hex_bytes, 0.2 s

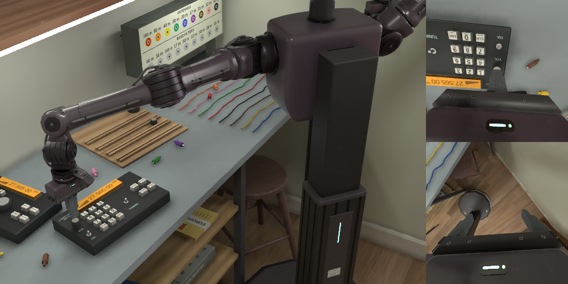R 584 708 1844, 0 100 0, 95 0 31, 110. L -413 944 1148, 0 100 0, -63 0 -77, 0. Base. Camera 1038, -1 53 85, 100 3 0

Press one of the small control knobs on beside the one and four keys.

7EF80A7FF8008008000008117FC80480080C7FDFFF800800800
